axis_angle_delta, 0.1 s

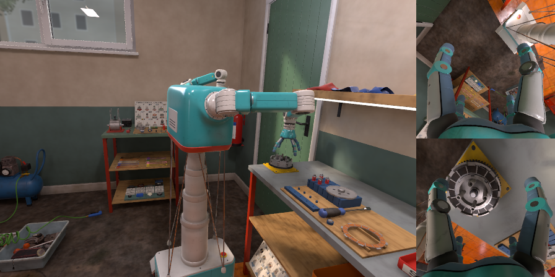R 500 -135 121, 0 0 -100, -13 -99 0, 126, tips 0 -79 120, 82 0 118, 0 80 119, -79 0 120. L 299 363 330, 0 0 -100, 0 -100 0, 126, tips 0 73 123, 73 0 123, 0 -73 123, -73 0 123. Base. Camera -366 -1096 482, 36 90 -24, 93 -36 3

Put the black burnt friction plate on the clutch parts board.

right position: 0.1 2.6 0.1; rotation: 0.66 -0.75 -0.01 0.2; thumb: 0.0 0.0 -0.1; index: -0.2 0.0 0.1; middle: 0.0 -0.1 0.0; ring: -0.1 0.0 -0.1
left position: 0.0 0.0 0.0
base: 0.0 0.0 0.0
